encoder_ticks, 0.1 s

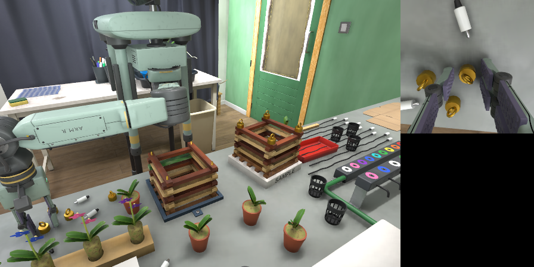R joints 12 101 92 84 79 89 -102, 568 -467 21, 0 0 -100, 11 -99 0, 36. Torso joints 581. Base. Camera 1097 -297 471, -79 41 -46, 47 88 -1
2180,3199,3100,3001,2942,3059,893,36,581,0,0,2048

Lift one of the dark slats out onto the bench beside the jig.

2179,3232,3073,2986,2913,3092,902,28,581,0,0,2048
